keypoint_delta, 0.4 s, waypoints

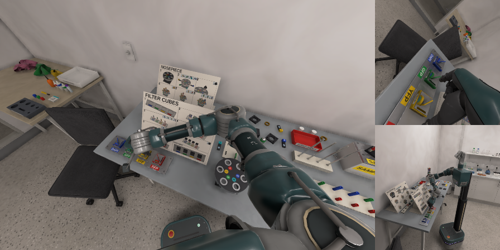R -244 590 313, 10 97 22, -91 0 41, 68, tips 17 -8 124, 15 105 124, 7 43 74, -10 40 66, -22 40 59. Base. Head -14 51. Camera 679, 0 78 63, 100 0 0

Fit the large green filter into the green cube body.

R501498500t499500500i500496501m500501499r500500500l500500500 B500500500
